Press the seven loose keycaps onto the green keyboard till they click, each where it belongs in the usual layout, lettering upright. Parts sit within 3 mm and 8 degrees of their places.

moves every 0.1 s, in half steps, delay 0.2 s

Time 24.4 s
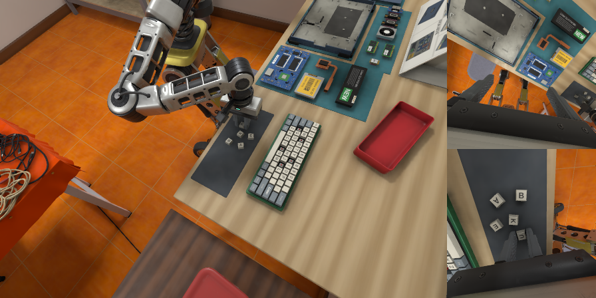C562 R498651350500600500409500541021e426605342 L554587436500600500477500403110e547545506

hold
R500500500500500500491
R500500500500500500491
R500502500500500500492
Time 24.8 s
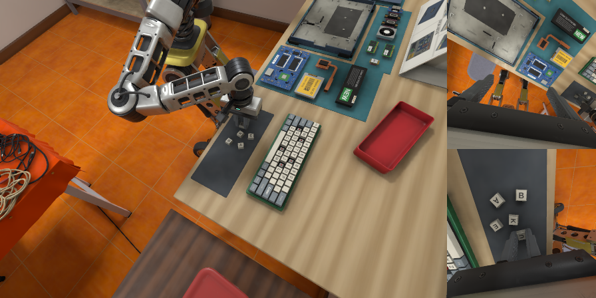C562 R498651350500600500409500541017e426605342 L554587436500600500477500403110e547545506

hold
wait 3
R500486500
R503468498
R513458488
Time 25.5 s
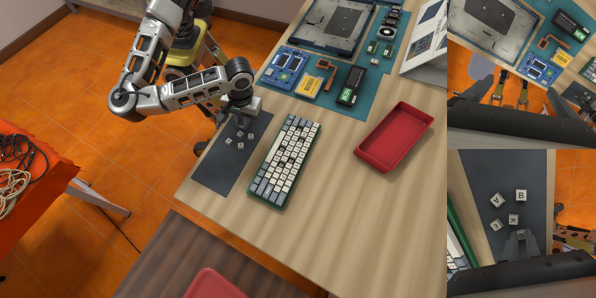C562 R498651350500600500409500541016e426605342 L554587436500600500477500403110e547545506

R523458475500502500500
R540464457500504500500
R554474442500506500500
R567488429500506500500
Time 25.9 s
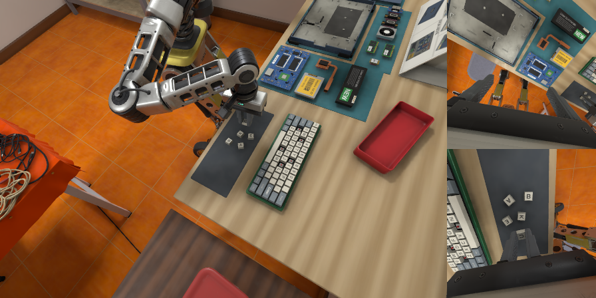C562 R501642346500600500409500542016e430602339 L554587436500600500477500403110e547545506

R574496422500506500500
R576500418499508498500e578368484
R574502419499508498500e589390498
R567506429499506498500
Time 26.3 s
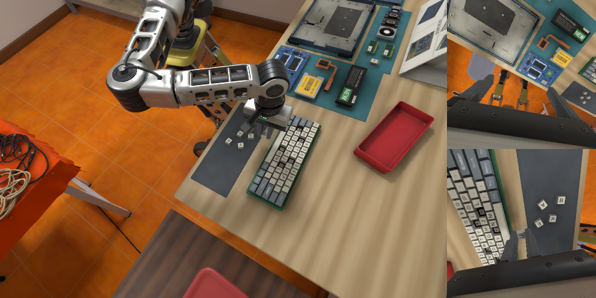C562 R516639331499600501411499546016e442582332 L554587436500600500477500403110e547545506

R557506442499506498500
R540506460
R525506473499502498500
R512506489
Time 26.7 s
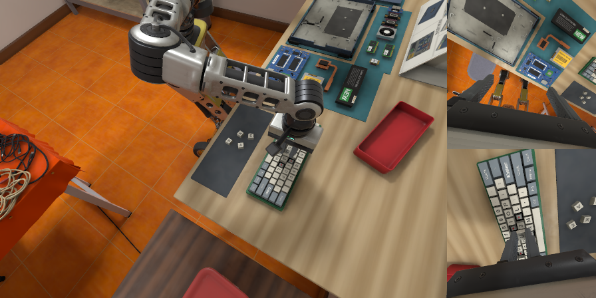C562 R529640317499600500414499551016e461564333 L554587436500600500477500403110e547545506

R503506498
hold
hold
hold
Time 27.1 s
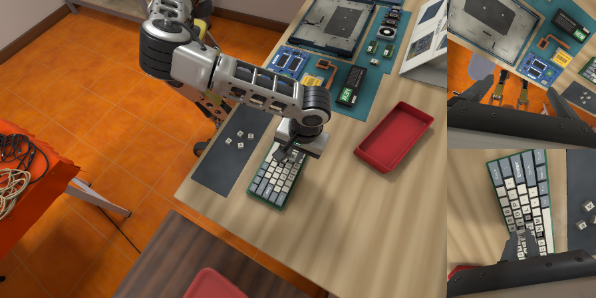C562 R531641314500600500414500551016e465563334 L554587436500600500477500403110e547545506

R499510498
R497516500
R498518501
R500514500
R502508499
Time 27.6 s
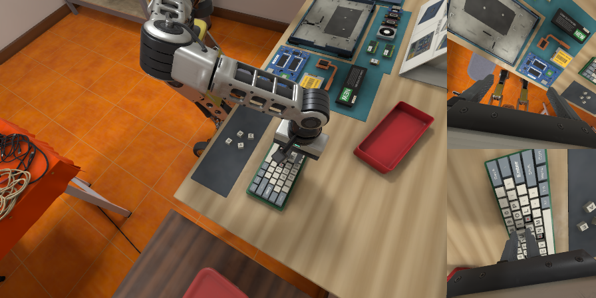C562 R531643314500600500414500551016e466564334 L554587436500600500477500403110e547545506

R500504500500500500510
R500502500500500500505
hold
hold
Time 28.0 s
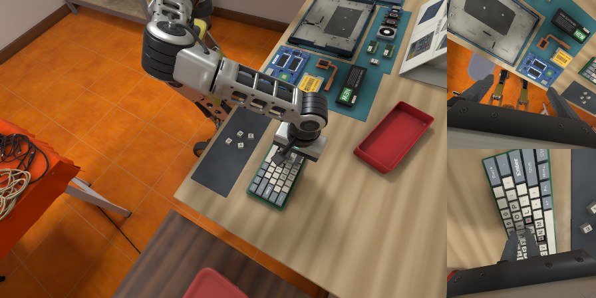C562 R531645314500600500414500551024e466564334 L554587436500600500477500403110e547545506

hold
hold
R501494502
R501490502500500500479
R500492500
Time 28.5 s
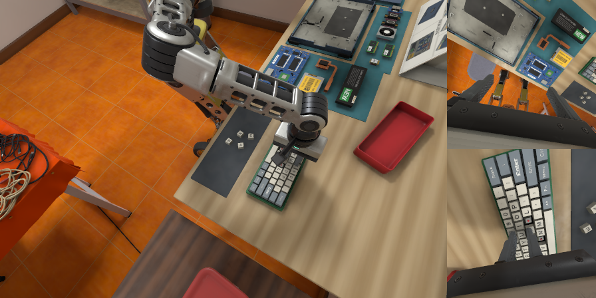C562 R531645314500600500414500551021e466564334 L554587436500600500477500403110e547545506

hold
hold
hold
R500506500
R500514500
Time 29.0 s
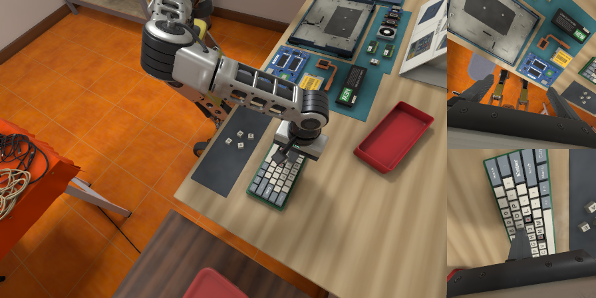C562 R531644314500600500414500551000e466564334 L554587436500600500477500403110e547545506

R500520500
R500520500
R500520500
hold
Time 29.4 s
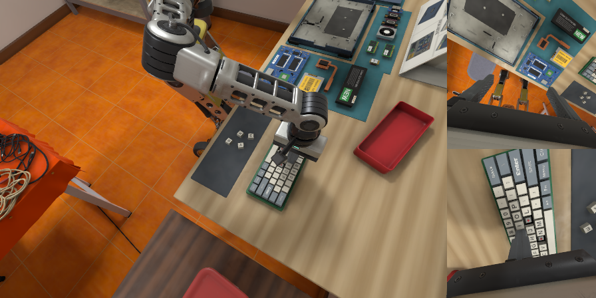C562 R531645314500600499414500551000e467564334 L553587436500600500477500403110e547545506

hold
hold
R498502501
R497484502503498500524
R487476510502486499500
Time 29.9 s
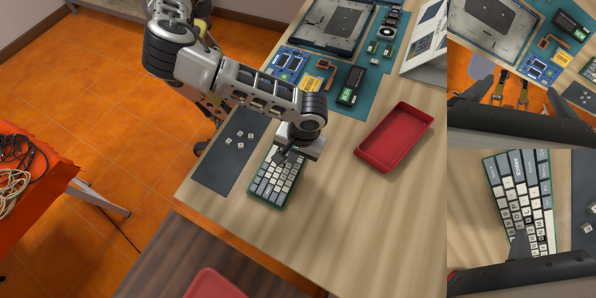C562 R531645314500600499414500551000e467564334 L553587436500600500477500403110e547545506

R474476519500472500500
R457484533500452500500
R443490543500436500500
R428494554500422500500
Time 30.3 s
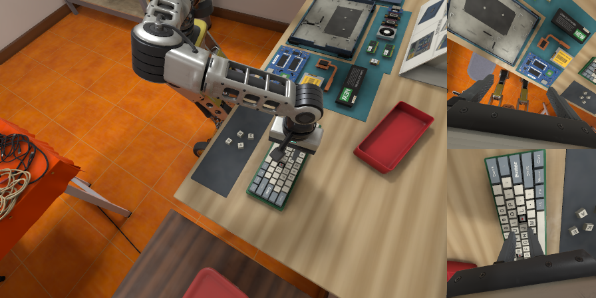C562 R528642317500600500409500542024e462564333 L554587436500600500477500403110e547545506

R423498561500412500500e405632504
R423504564501408502500e418648522
R420508560500412503500e431624535
R430508553498422501500e445584537
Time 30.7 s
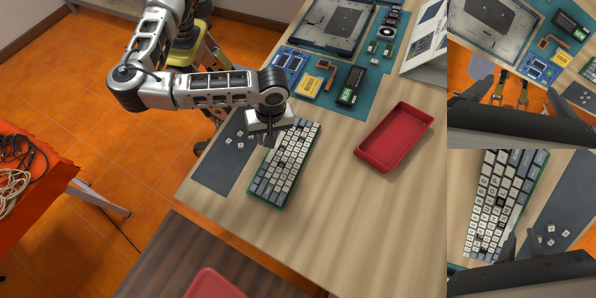C562 R512640329501600500402501479024e442582332 L554587436500600500477500403110e547545506

R440510543500436503500e450546530
R457510530501454502500e463516521
R473508521501470502500e477504513
R487506510501486502500
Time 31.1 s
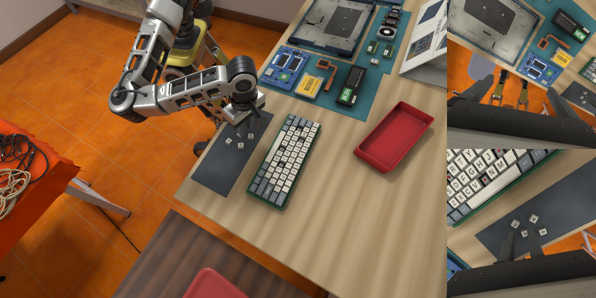C562 R498642340501600500427500432024e429603340 L554587436500600500477500403110e547545506

R495506504
hold
R500504500
hold
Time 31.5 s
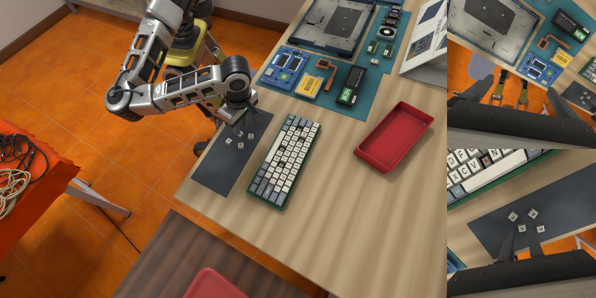C562 R496643342500600500434500425024e425603342 L554587436500600500477500403110e547545506

hold
hold
R499518498
R499534498
R499534498500498500500
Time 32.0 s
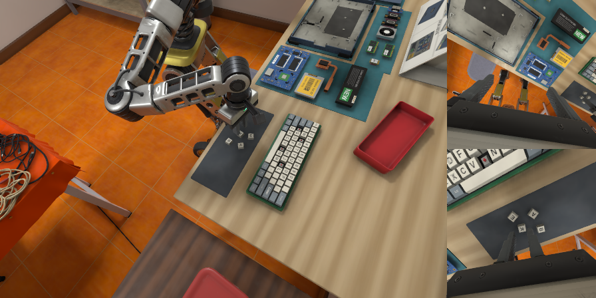C562 R496643342500600500433500425024e425603342 L554587436500600500477500403110e547545506

R500526500500498500497
R500516500
R500508500
R500504500
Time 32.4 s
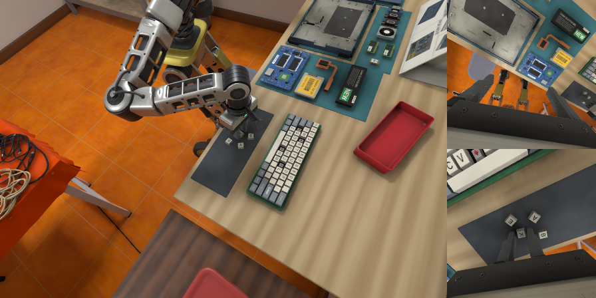C562 R496650342500600500434500425023e424604342 L554587436500600500477500403110e547545506

hold
hold
R500500500500500500494
hold
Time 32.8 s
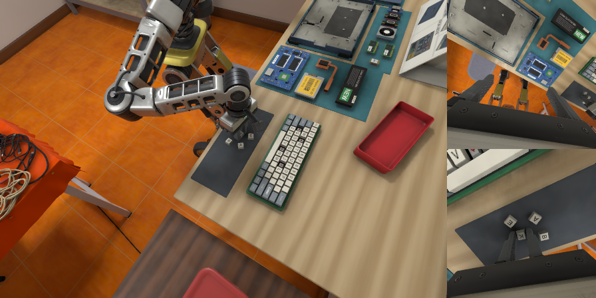C562 R496651342500600500434500425021e424604343 L554587436500600500477500403110e547545506

hold
hold
R502500499500500500492
R500500500500500500492
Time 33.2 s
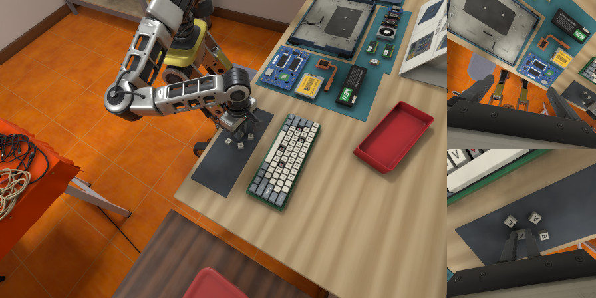C562 R496651342500600500434500425017e424604343 L554587436500600500477500403110e547545506

R500502500500500500492
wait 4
R500486500
R500470500500502500500
R505458496500514500500
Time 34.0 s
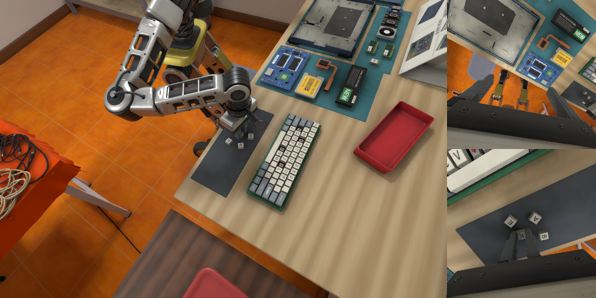C562 R496651342500600500434500425016e424604342 L554587436500600500477500403110e547545506

R510458490500526500500
R515466484500546500500
R520474477500562500500
R525486473500576500500
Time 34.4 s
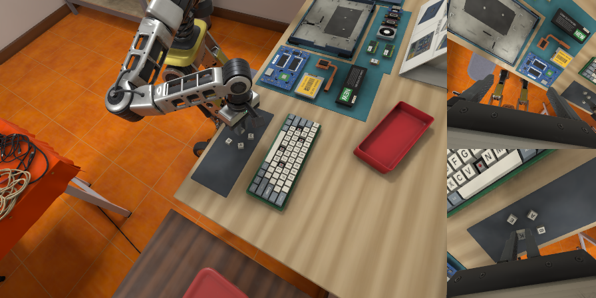C562 R497643341500600500427500432016e426603341 L554587436500600500477500403110e547545506

R527496469500584500500
R529500468500586500500
R530500470500586500500
R528500471500588500500
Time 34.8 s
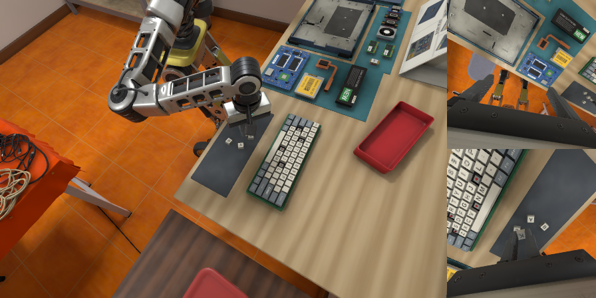C562 R501640336500600500404500471016e431599338 L554587436500600500477500403110e547545506

R527500469499588498500e522456486
R529500468499586498500e525452486
R530500470500586500500
R530498470500588500500
